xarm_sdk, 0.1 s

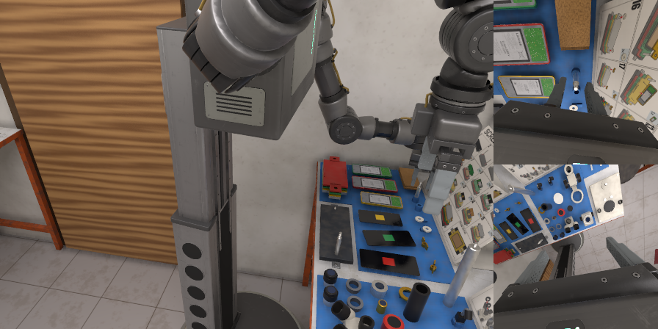R 380 -240 481, 0 0 -100, 0 -100 0, 110. L 505 418 77, 0 0 -100, 99 -11 0, 36. Base. Camera 267 -738 775, -28 80 -53, 94 34 1
right.set_servo_cartesian([380.1, -240.1, 480.8, 180.0, 0.0, 0.0])
right.set_gripper_position(850)
left.set_servo_cartesian([504.6, 418.2, 77.1, -179.8, 0.1, 83.5])
left.set_gripper_position(279)
base.move(0.0, 0.0, 0.0)

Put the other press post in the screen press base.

right.set_servo_cartesian([380.2, -240.3, 480.7, 180.0, 0.0, 0.0])
left.set_servo_cartesian([504.7, 418.2, 60.0, -179.9, 0.0, 83.5])
base.move(0.2, 0.0, 0.0)
